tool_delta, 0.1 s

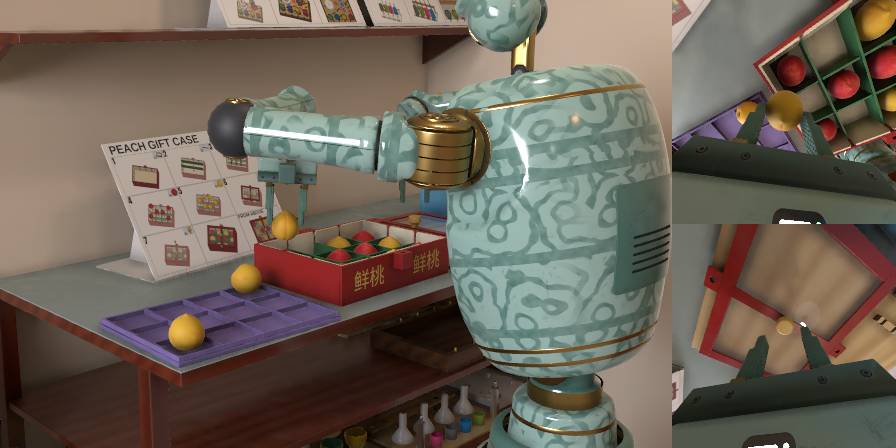R 189 426 2142, 0 100 0, 100 0 -2, 46. L -97 383 1721, -6 100 5, 100 6 2, 49. Base. Camera 523, 0 22 97, 100 0 0

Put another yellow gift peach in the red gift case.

R500500499 L548525503500501500497 B500500500
